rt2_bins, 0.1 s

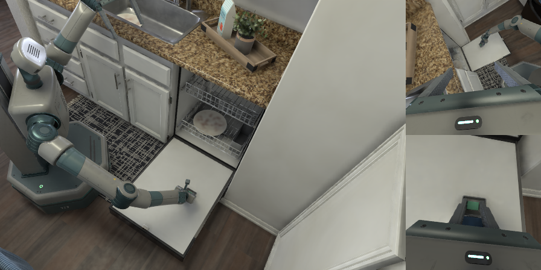R 758 -368 187, 41 40 -82, 70 -71 0, 40. L 485 57 1077, 38 -36 -85, -86 -47 -18, 128. Camera 437 -1049 1760, 26 56 -79, 96 -25 14

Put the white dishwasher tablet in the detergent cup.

0 128 128 128 128 128 128 154 128 128 128 128 128 128 0
